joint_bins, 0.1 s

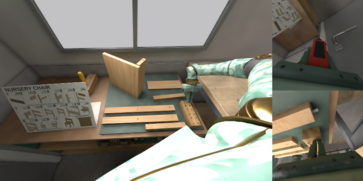R joints 82 75 -116 74 -100 101 -15, 276 -527 71, -52 25 -82, -42 -91 -1, 6. L joints 119 53 -102 20 -122 109 132, 521 676 405, 26 9 -96, -35 94 -1, 42. Torso joints 350. Base. Head -27 50. Camera 130 -34 612, 57 -29 -77, -45 -89 0

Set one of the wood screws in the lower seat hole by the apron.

135 134 128 135 121 136 128 9 128 129 128 130 128 128 129 74 128 128 128 128 128 128
